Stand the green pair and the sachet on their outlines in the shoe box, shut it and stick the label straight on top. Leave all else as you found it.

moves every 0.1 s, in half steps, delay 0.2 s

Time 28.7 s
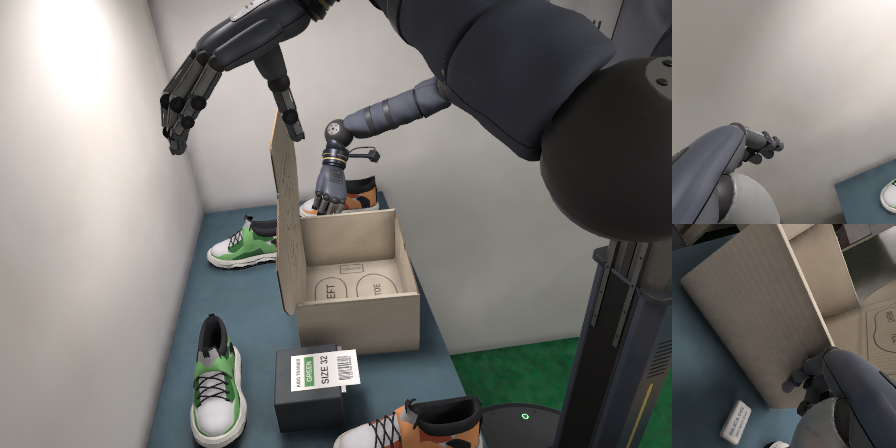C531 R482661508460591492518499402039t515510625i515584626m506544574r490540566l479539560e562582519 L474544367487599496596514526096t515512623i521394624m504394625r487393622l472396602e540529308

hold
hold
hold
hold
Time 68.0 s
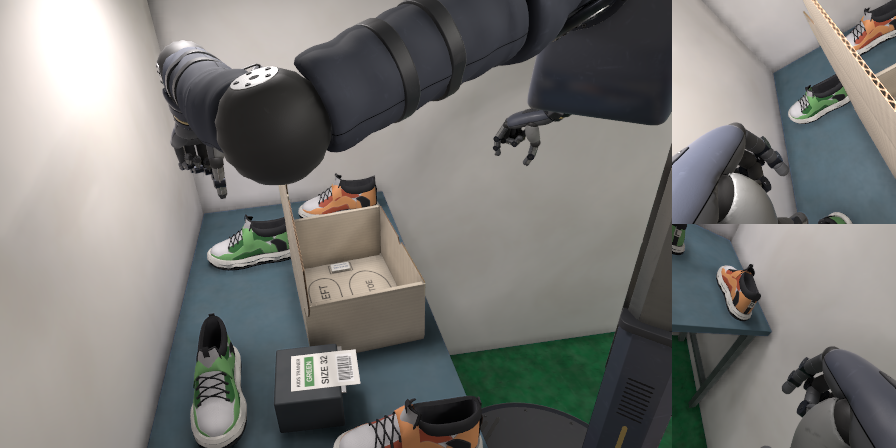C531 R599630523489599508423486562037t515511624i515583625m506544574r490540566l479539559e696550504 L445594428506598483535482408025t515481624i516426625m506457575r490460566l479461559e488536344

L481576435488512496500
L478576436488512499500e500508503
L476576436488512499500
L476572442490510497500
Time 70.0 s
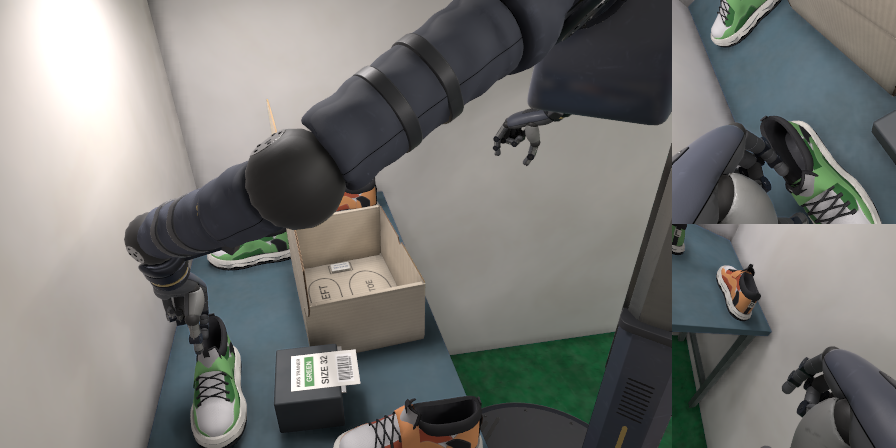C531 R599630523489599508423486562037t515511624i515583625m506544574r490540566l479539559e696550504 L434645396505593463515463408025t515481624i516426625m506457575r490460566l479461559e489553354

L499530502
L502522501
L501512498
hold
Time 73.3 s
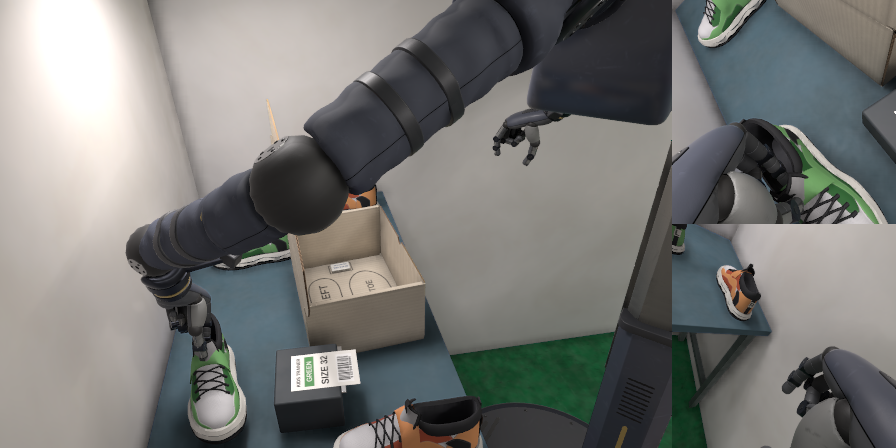C531 R599630523489599508423486562037t515511624i515583625m506544574r490540566l479539559e696550504 L436642391503592461505461408004t517466624i515439625m506455563r490459556l478458551e490550349

L541452426494534491500t501481493i504520492
L544462425496534489500t501479492i504522491
L548472431496534489500t501478491i504524490
L551478436497536490500t502478491
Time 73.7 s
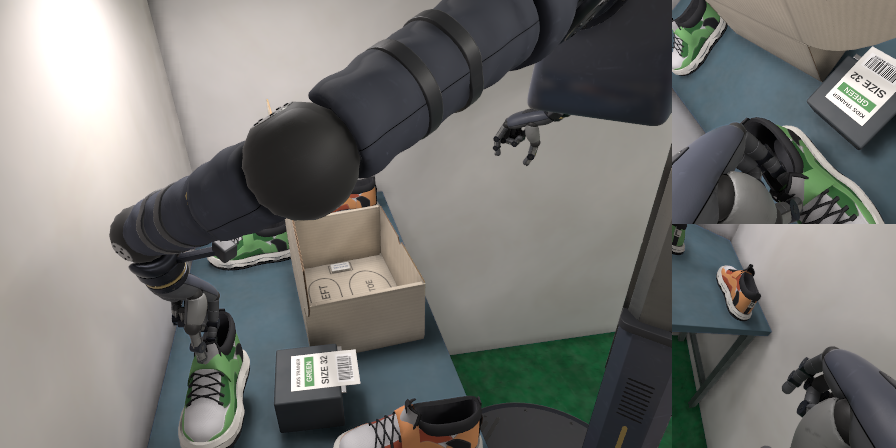C531 R599630523489599508423486562037t515511624i515583625m506544574r490540566l479539559e696550504 L444631375498591458480458411004t516466624i517439625m506455563r490457556l478458551e493538337

L552482442498536489500
L554484448498534489500t504479492i501525489
L557486458499534492500
L558486466499536492500
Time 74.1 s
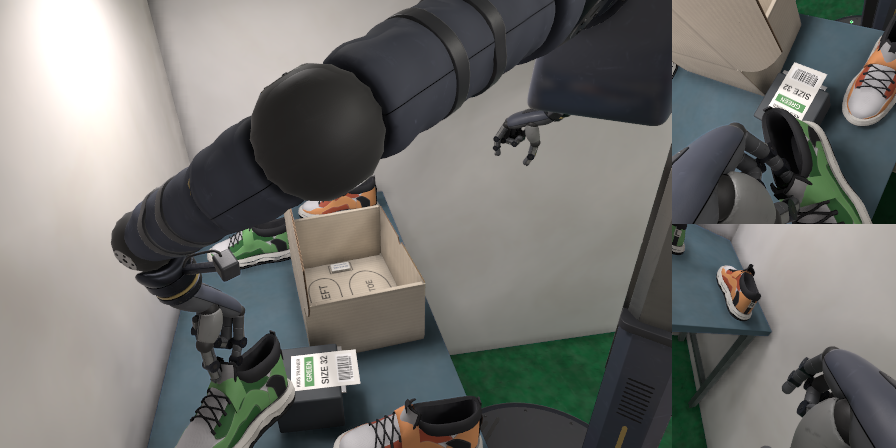C531 R599630523489599508423486562037t515511624i515583625m506544574r490540566l479539559e696550504 L456627362493590457453459421002t513464623i519439626m506455563r490457556l478458551e498530329

L559486475502536491500
L561486483502534491500i504523490
L562486492502534494500
L563486500502536494500
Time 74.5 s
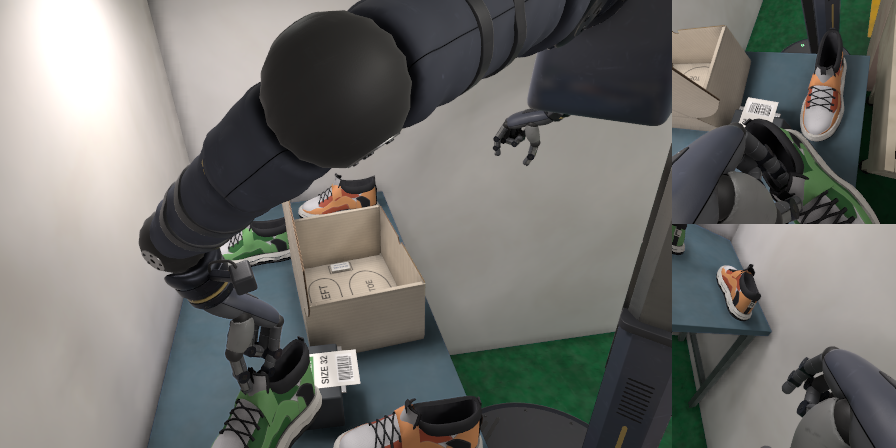C531 R599630523489599508423486562037t515511624i515583625m506544574r490540566l479539559e696550504 L469624356487591461431463437003t517465624i517439625m506455563r490457556l478458551e501521325

L562486507503536492500t504479491i496524488
L562486514505536494500t508480492i494524488
L561486522505536496500t511481492
L562486527504534495500t512480492i500524489
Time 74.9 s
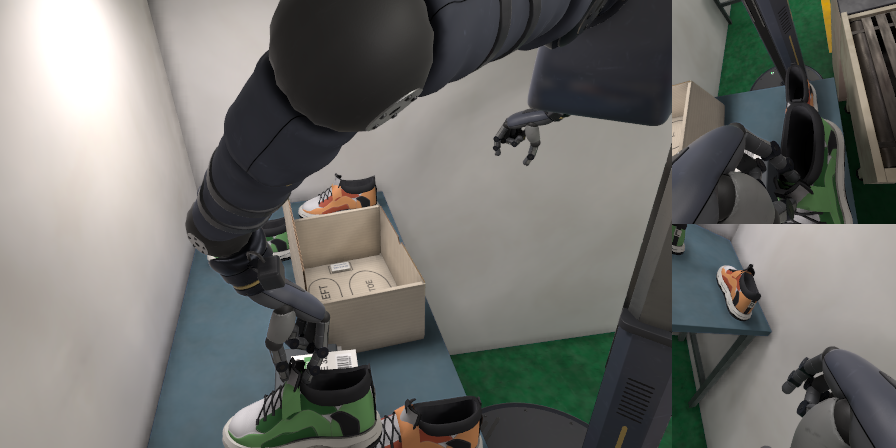C531 R599630523489599508423486562037t515511624i515583625m506544574r490540566l479539559e696550504 L482621358481593468415468458001t511464623i521440625m506455563r490457556l478458551e504515322

L560486533504534495500t509478491i501523490
L558486536505536496500i503522491
L556486542507536498500t500477491i504521491
L554486548507536498500t498478491
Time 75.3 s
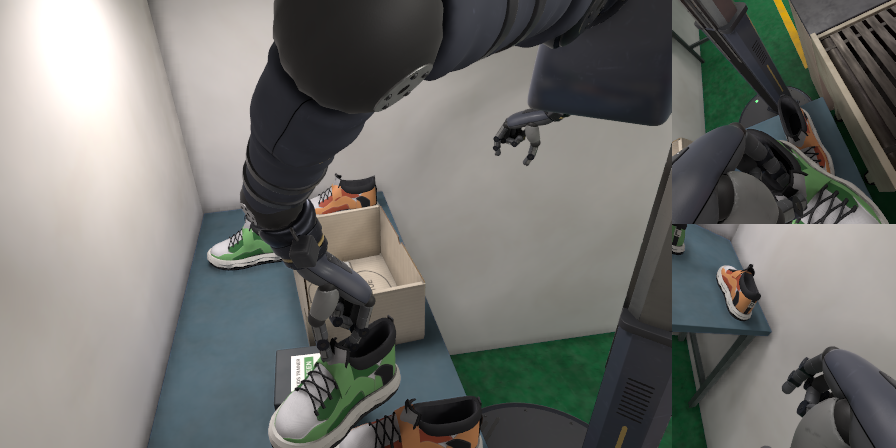C531 R599630523489599508423486562037t515511624i515583625m506544574r490540566l479539559e696550504 L496618365476594478406471482003t522465624i516441625m506455563r490457556l478458551e504513322

L550486553505536496500i501523489
L548486556505534496500
L546486562507534498500
L542486567507536500500
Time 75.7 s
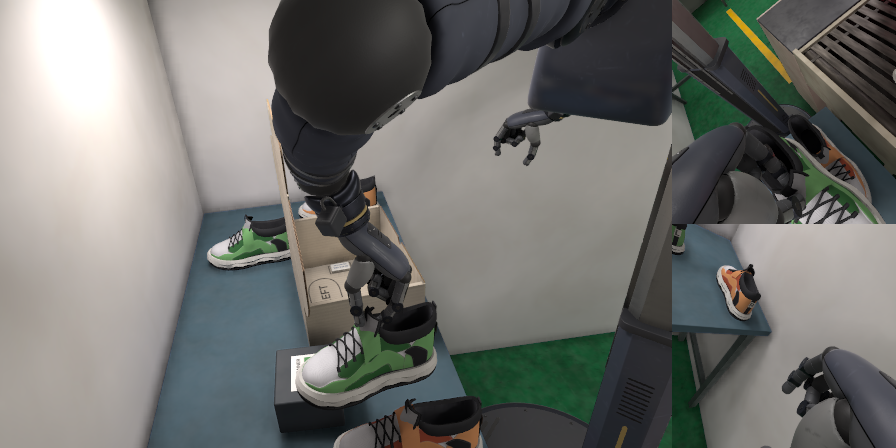C531 R599630523489599508423486562037t515511624i515583625m506544574r490540566l479539559e696550504 L507615377473596489404474507003t520465624i518440625m506455563r490457556l478458551e502519324

L536488572507536500500
L530488576506536499500e471578548
L524488581506536499500
L516490588507536500500
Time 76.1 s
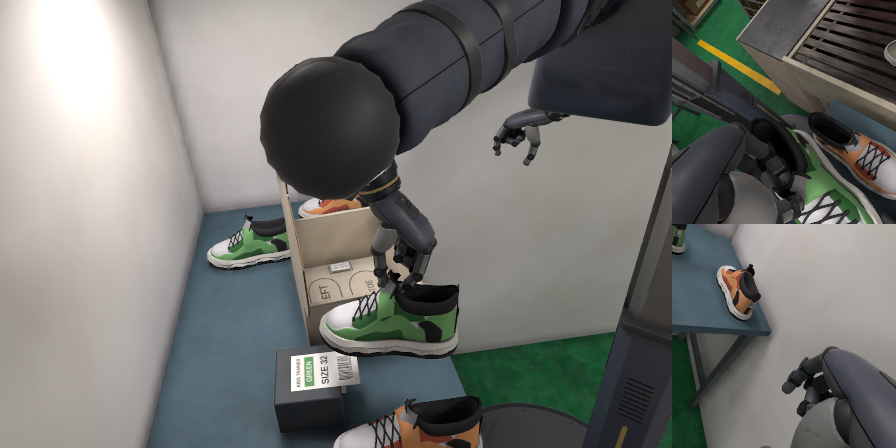C531 R599630523489599508423486562037t515511624i515583625m506544574r490540566l479539559e696550504 L515612393472596502409473532002t519465624i519440625m506455563r490457556l478458551e497535331

L508490592507536500500
L500490596506534502500
L493494598506534502500
L488496599506536502500
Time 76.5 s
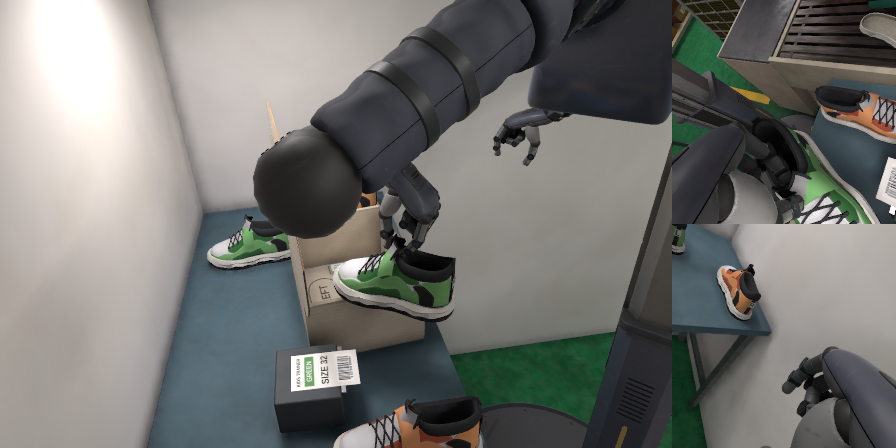C531 R599630523489599508423486562037t515511624i515583625m506544574r490540566l479539559e696550504 L517610414474595515422470555002t518465624i519440625m506455563r490457556l478458551e491552350

L483496595506536502500e478526599
L478498591506536502500e473500592
L474500583506536502500e477490583
L473504575505536504500e480484573
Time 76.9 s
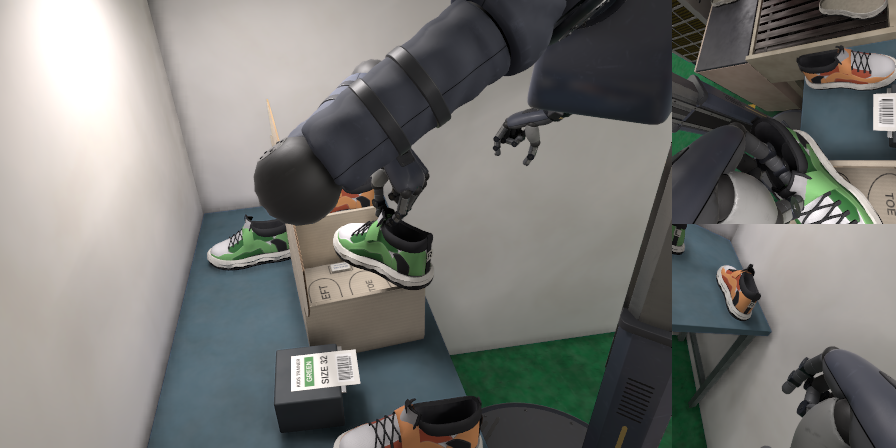C531 R599630523489599508423486562037t515511624i515583625m506544574r490540566l479539559e696550504 L515610433478594524437467571002t518465624i519440625m506455563r490457556l478458551e487559367

L476508565505536504500e481478561
L477510553504536501500e488484549
L481512538503536502500
L486514525503534502500
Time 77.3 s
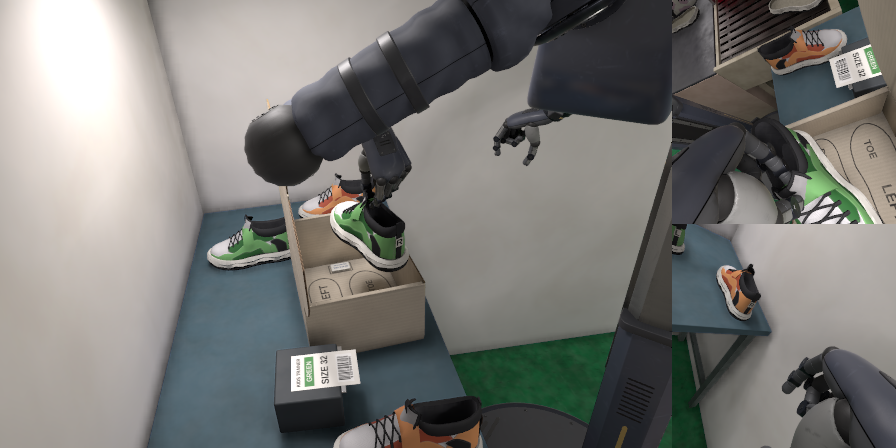C531 R599630523489599508423486562037t515511624i515583625m506544574r490540566l479539559e696550504 L509611450484593533460464584002t518465624i519440625m506455563r490457556l478458551e483555384

L492510514502526501500
L497506508500516500500
L499504502500508500500
hold
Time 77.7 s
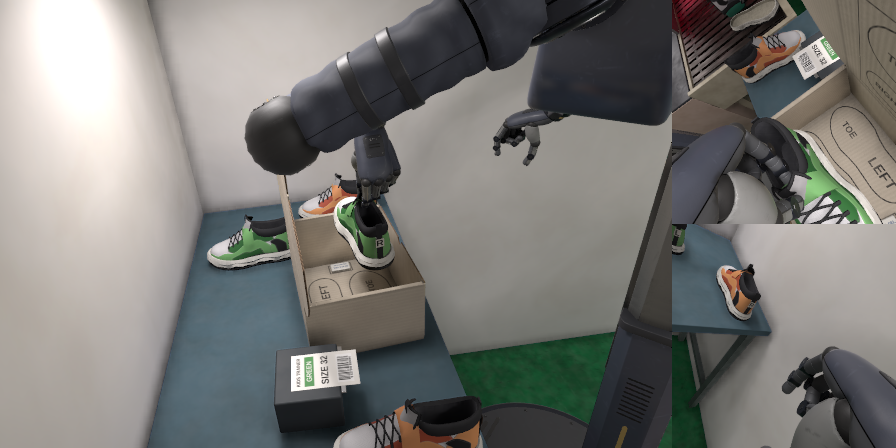C531 R599630523489599508423486562037t515511624i515583625m506544574r490540566l479539559e696550504 L507614456492593537481463591002t518465624i519440625m506455563r490457556l478458551e482554390

hold
hold
L501500498497502500500
L502504501492504501500e497490520
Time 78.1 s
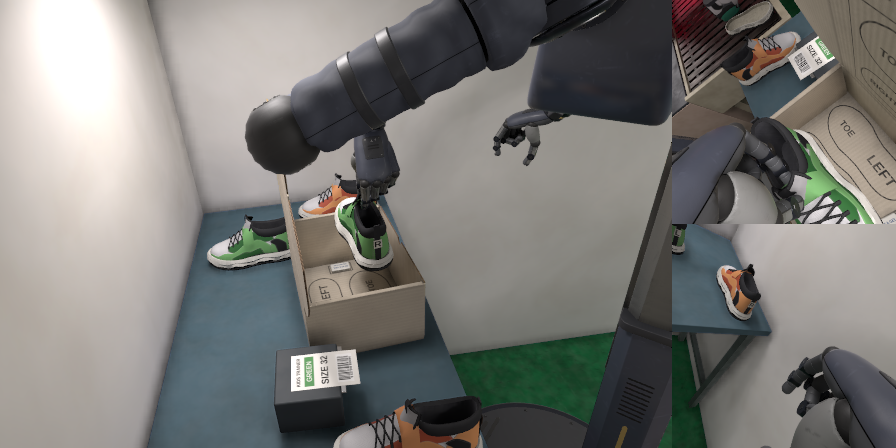C531 R599630523489599508423486562037t515511624i515583625m506544574r490540566l479539559e696550504 L507614456492593537482462591002t518465624i519440625m506455563r490457556l478458551e482554390

L503516502489504502500e496484532
L505530504488502503500e501496531
L505550504490502503500
L506564502
